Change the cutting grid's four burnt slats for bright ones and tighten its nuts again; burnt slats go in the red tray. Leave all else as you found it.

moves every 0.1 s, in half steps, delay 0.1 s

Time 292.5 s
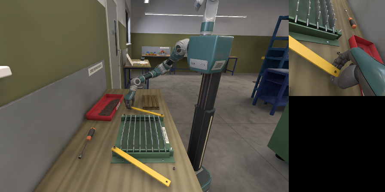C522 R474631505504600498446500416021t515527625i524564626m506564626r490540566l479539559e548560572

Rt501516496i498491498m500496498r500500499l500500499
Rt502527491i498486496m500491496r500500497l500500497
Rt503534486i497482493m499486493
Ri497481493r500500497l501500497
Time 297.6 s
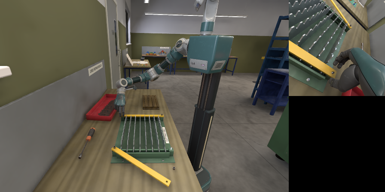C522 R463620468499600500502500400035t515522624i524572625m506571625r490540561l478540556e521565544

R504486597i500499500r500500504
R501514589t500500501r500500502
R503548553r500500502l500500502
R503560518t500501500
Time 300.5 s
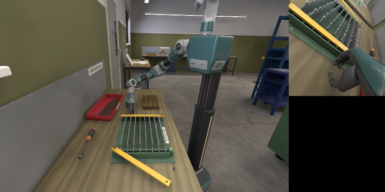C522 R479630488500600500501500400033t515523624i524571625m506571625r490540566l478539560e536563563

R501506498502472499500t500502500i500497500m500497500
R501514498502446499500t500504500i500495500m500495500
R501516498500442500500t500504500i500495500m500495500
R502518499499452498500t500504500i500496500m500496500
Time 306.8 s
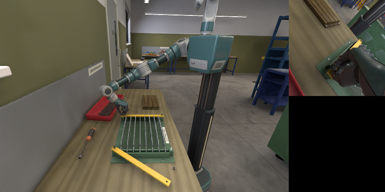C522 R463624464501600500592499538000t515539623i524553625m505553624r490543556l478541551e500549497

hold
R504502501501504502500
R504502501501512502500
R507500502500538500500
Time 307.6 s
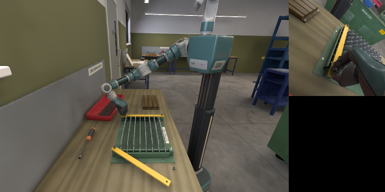C522 R463624464500600500595500468000t514538623i524552625m505553624r490543556l478541551e501553509

R508500500498604501500e532536601
R508500498498604501500e540534601
R506502498498604501500e547532596
R506502498498604501500
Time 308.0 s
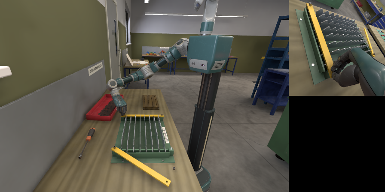C522 R463624465500600501554501416000t514538623i524551625m505553624r490543556l478541551e510561531

R506500498498604501500
R506500498498602501500
R505502496498600501500
R505500496499594502500e550522535
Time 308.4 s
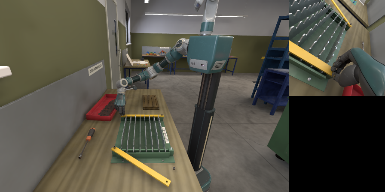C522 R463624465500600501481501402000t514538623i524551625m505553624r490543556l478541551e521564546

R505500496499590502500t503513495
R505502494498594501500
R505500494498598501500e564564462
R505500494499600502500
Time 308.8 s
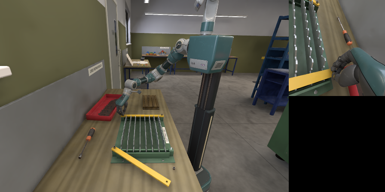C522 R463624465501600500423501436000t514539623i524551625m505553624r490543556l478541551e532574544

R503500495501604502500
R501500496501604502500
R501500496501604502500
R501500498501604502500
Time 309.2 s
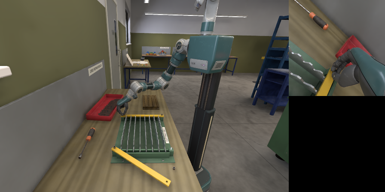C522 R463624465501600500400501508000t514539623i524551625m505553624r490543556l478541551e543586523

R501502498501604502500e487504406
R502502499501602502500t504512496i498494498m501495498e457486427
R501500502501598502500
R501500502501588502500e474482414
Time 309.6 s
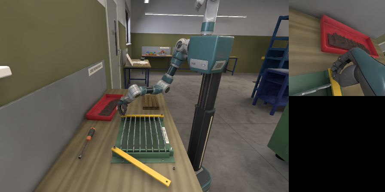C522 R463624465500600499438501578000t515538623i524552625m507553625r490543556l478541551e539585505

R502500499502574501500
R502498499502546499500
R502494499500518500500
hold
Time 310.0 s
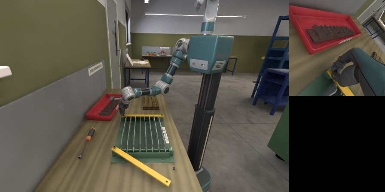C522 R463624465500600500462500592000t515539623i524552625m507554625r490543556l478541551e536582494

hold
Rt502510497i498495498m499497499
Rt501503499i499498499m500499499
R502498499500498500500t500499500i500501500m500501500
Rt500499500i500501500
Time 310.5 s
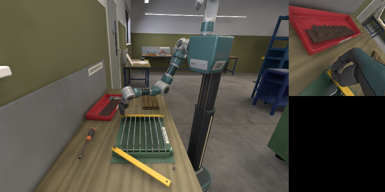C522 R463624465500600500462500592001t515538624i524553625m506554625r490543556l478541551e536582494

R502498499500496500500t500499500i500502500m500502500
R502498499500488500500t500498500i500502500m500503500
R502500499500460500500t500494500i500507500m500508500r500499501l500499501
R502500501500430500500t500492500i500510500m500511500r501497503l501498503
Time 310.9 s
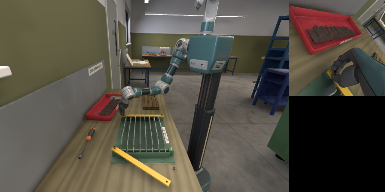C522 R462624465500600500449500586009t515534624i524557626m506559625r490542556l478541551e537584498

R504500501502406499500t500494501r500498506l501498505e512512603
R504498501502394499500t500498500m500503500
R504500499499392498500m500499500r500500503
R506500498499390498500r500500502l500500502e486474623
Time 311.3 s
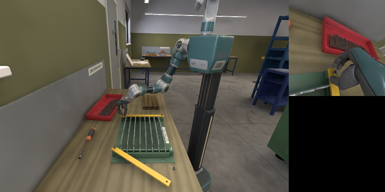C522 R462624465500600501407500538022t515529624i524565626m506566625r490540562l479539556e539584522

R504500499499390498500r500500502
R504500499499390498500r500500502l500500502
R504498499498392499500r500500502
R502498499498394499500r500500502l501500502
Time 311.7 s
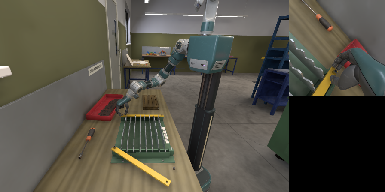C522 R463624464500600501414501449021t515529624i524565626m506565625r490540565l478539558e531573544

R501496502499402498500
R499496502499410498500e435426526
R500496500498414499500e431428508
R499496502498416499500e442448486
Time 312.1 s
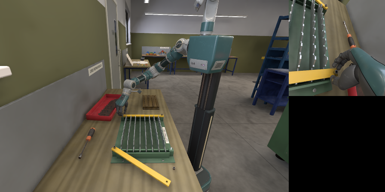C522 R464624464500600502461501408021t515529624i524565626m506565625r490540566l479539559e517558550

R497496503499412498500
R499496498499406498500
R503498497499398498500
R503498497500392500500
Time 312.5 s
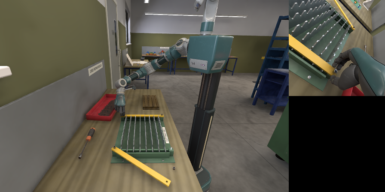C522 R463624464500600501527501404021t515529624i524565626m506565625r490540566l479539559e509555539

R501498498500392500500
R502498499502392499500
R502496501504398499500
R502496501504410499500
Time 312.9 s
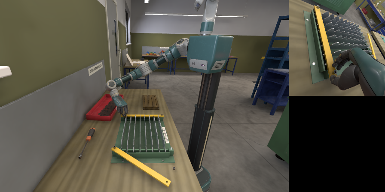C522 R463624464500600499592500460020t515529624i524565626m506565625r490540566l479539559e501552516

R502496501502440501500
R502498501502474501500
hold
hold
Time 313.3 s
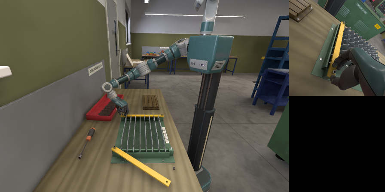C522 R463624464500600500599500487021t515529624i524565626m506565625r490540566l479539559e499550509

Rt500499501i500499500
R504498499500496500500t500503501i500494500m500495500
R504498501500490500500t500504500
R504498501501488502500t500506500i500494500m500495500
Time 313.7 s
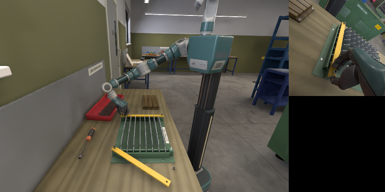C522 R463624464500600500599500489017t515530625i524562626m506562625r490540566l479539559e499550508

R504498499501490502500t500506500i500494500m500495500
Ri500494500m500495500
Rt500505500i499493500m500495500
R504498501500502500500t500501500m500495500
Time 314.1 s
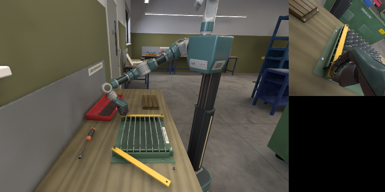C522 R463624464500600500600500495004t515536625i524554626m506556626r490540566l479539559e499549507

R504498501500510500500t500503499i499497499m500499500
R504500501500540500500t501509497i499496498m500497498r500500499l500500499e500502529
R502500501500572500500t502515495i499495497m499495497r500500497l500500497
R502500501498594501500t502513496i499498498m499496498l501500497
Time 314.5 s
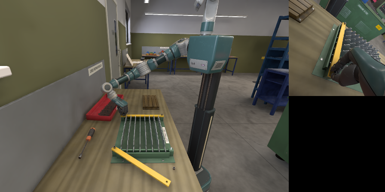C522 R463624464500600500597500474001t514536625i523550626m507554625r490540565l479539559e500550514

R504500499499604502500i499498498m499495497r500500497
R504498499499608502500t503514495i499498498r500500497l501501497
R503498497498610501500t504515495i499497498m500494497e541512605
R503498497498606501500i499497498r500500497l500500498
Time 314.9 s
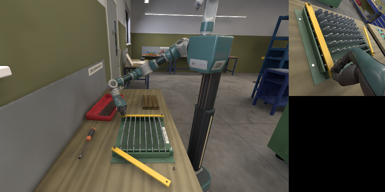C522 R463624464500600501542501409000t513538624i523550625m506554625r490540561l479540555e508555537

R503498497499600502500i499497498r500501497l500500498
R503498497499592502500i499497498l500500498
R503498497496584501500e535510542
R503498497496580501500i499497498r500501498l500501499e540526523
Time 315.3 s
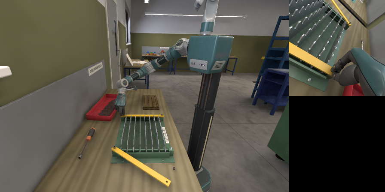C522 R463624464500600501482501402000t514538624i523550625m506555625r490541558l479540553e515555551

R503498497498578501500
R503500495500582500500
R503500495501592502500i499497498r499501499l500501499
R503498495501600502500
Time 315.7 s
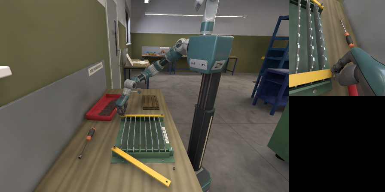C522 R463624464501600500429500430000t513538624i523549625m506554625r490542557l478541552e524565550

R501498498501606502500
R501498498501610502500
R501498498501612502500
R501498498500610500500
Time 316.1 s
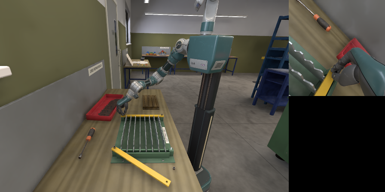C522 R463624464500600499401500512000t513538624i523549625m506555625r490542556l478542551e533580531

R502498499502610499500
R502498499502602499500t505515495i500499499m500493496r500501500
R504498499502590499500e482494403
R504498499502564499500
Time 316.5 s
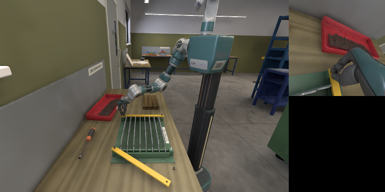C522 R462624465500600499435500576000t513538624i523549625m506555625r490543556l478542551e534583508

R504498499502530499500
R504498499502508499500
hold
hold
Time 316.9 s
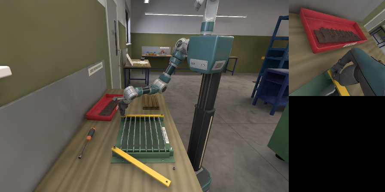C522 R462624465500600500446500584000t514538624i524549625m506555625r490543556l478542551e533582504

Rt502507498m500496498
Rt500499500i500501500m500499500
R504498501500498500500m500501500
Rt500499500i500502501m500502500
R504498501500496500500t500499500i500503501m500502500
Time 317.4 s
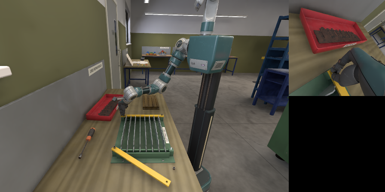C522 R462624465500600500446500584002t513536625i523549625m506556625r490543556l478542551e533582504

R504498501500490500500t501498500i500504501m500503500
R504498501500464500500t501493500i500514500m500509500r500499502l500499503
R504498501502434499500i501519499m500511499r500498506e499500575
R504500501502412499500t501496500i500518497m500507500r500499505l501498506
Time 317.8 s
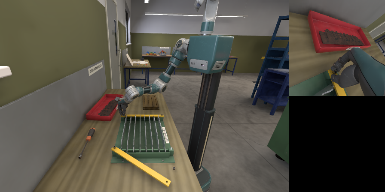C522 R463624465500600501420499560021t514529625i524565625m506567625r490541560l478540554e533583513

R502500501499402498500i500506499m500500501
R504500499499398498500i500498501m500497501r500500502l500500503
R504498499499396498500i500495501m500498500r500500502l500500502e479456611
R504498499499396498500r500500502
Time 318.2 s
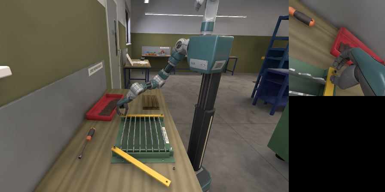C522 R463624465500600501401501489021t515529625i524565625m506565626r490541563l478539558e531577535

R502496499499398498500r500500502
R504498499498398499500l501500501
R504498499498400499500
R502496499498410501500r500499501
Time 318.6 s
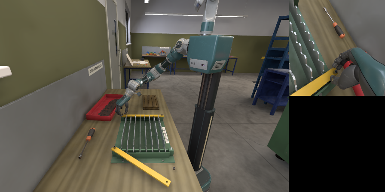C522 R464624464500600501435501424021t515529625i524565625m506565625r490541565l479539559e523563550

R500496500498420501500
R500496500499424498500r500499501
R500496500499424498500
R500496500498420499500
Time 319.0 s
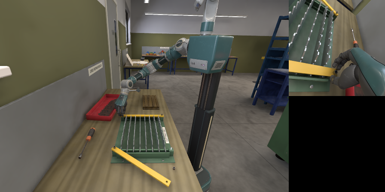C522 R463624464500600501487501401021t515529625i524565625m506565625r490540566l479539559e514555550

R502498499499416498500
R503498497500408500500
R503498497500400500500
R504498499500398500500
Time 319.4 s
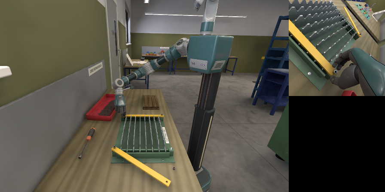C522 R463624464500600500554500416021t515529625i524565625m506565625r490540566l479539559e507555536

R502498499502398499500
R502498499502398499500
R502498499502400499500
R504498501504410501500
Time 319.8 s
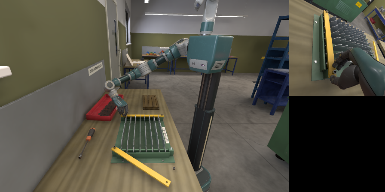C522 R463624464500600499594499466021t515529625i524565625m506565625r490540566l479539559e500551514

R502498501504422501500
R503498503502450501500
R502498501502480501500
hold
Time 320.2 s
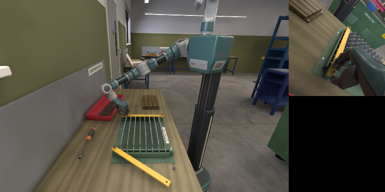C522 R463624464500600500600500504021t515529625i524565625m506565625r490540566l479539559e499549505

hold
R504498499500488500500t500502500i500498500m500498500
R504498499500474500500t500506500i500495500m500495500
R504498499500468500500i500495500m500495500
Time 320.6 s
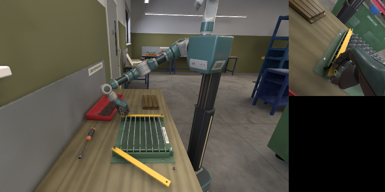C522 R463624464500600500599500514016t515531625i524563625m506563625r490540566l479539559e499548502

R504498501500472500500t500506500i500495500m500495500
R504498501501484502500t500505500i500495500m500495500
Rt500505500i500495500m500495500
R504500501500502500500t500500499i500494500m500495500
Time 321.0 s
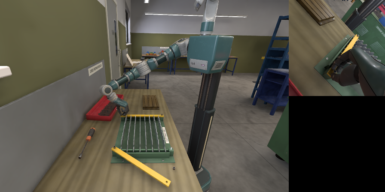C522 R463624464500600500596500527005t515537625i524556626m506556626r490540566l479539559e499548501

R504500501500510500500i500494500m500494500
R504498501500538500500t501507498i499498499m500498499e496498514
R504498501500570500500t501513497i499497498m500498498r500500498l500500498
R504498501498592501500t502518495i498496497m499496497r500500497
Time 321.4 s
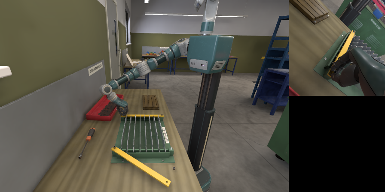C522 R463625464500600501600500499002t515537624i524554626m507554626r490540566l479539559e498548505

R506498500498602501500i498494497m499494496r500500497l501500497
R506498500498606501500r500500497
R508498498498608501500r500500497l501501498e532522609
R506498498499610502500r500500497l500500498
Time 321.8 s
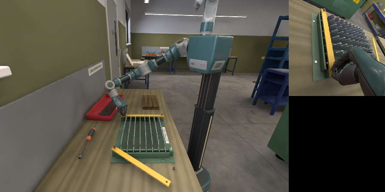C522 R463624464500600501570501429000t514539624i523554625m506554625r490540562l479540556e503554528

R506498498499608502500
R506498498496602501500m500495498r500501497l500500498
R505498496496596501500
R505496496499590502500
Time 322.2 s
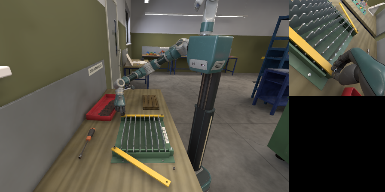C522 R463624465501600501493501400000t514540624i523554625m506555625r490541558l479540553e512555547

R505498494499582502500t502514495m500494497r500501498l500501498e532508536
R505498494497578503500e537526520
R505498494499576502500
R504498493501582502500r499501499l500501499
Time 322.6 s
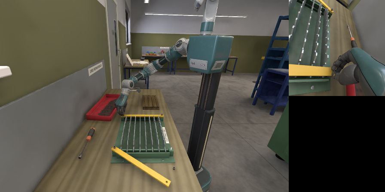C522 R463624465501600500445501417000t514540624i523554625m506555625r490541557l478541551e519559552

R504498493501590502500
R502498493499600502500
R501498496499606504500
R501498496501608504500
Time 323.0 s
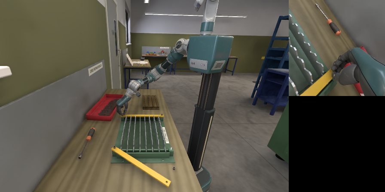C522 R463624465501600500401501484000t514540624i523554625m506555625r490542556l478542551e529573542

R501498496501608504500
R499498496501608504500
R499498498501606502500
R499498498501600502500
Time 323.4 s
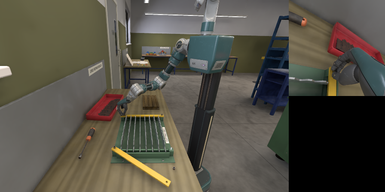C522 R463624465500600499414501551000t513540624i523554625m506555625r490542556l478542551e534583519

R500498500502588501500e485494406
R502498499502564501500
R502498499502530501500
hold
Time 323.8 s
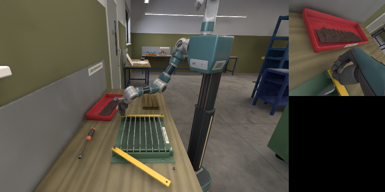C522 R463624464500600500446500584000t513540624i523554625m506555625r490542556l478542551e533582505

hold
Rt502507498i499497499m500496498
R500496500t499500500i500499500m500500501
Rt500499500i500501500m500501500
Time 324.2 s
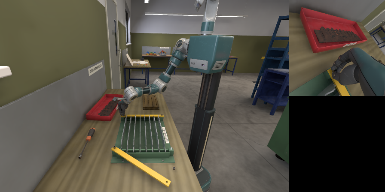C522 R463624464500600500446500584001t514539625i523555625m506555626r490542556l478542551e532582504

Rt500499500i500502500m500502500
R502498501500496500500t500499499i500503499m500502499
R504498501500488500500t500499500i500503500m500503500
R504498499500462500500t501492499i500508500m500508499r500500503l500499503
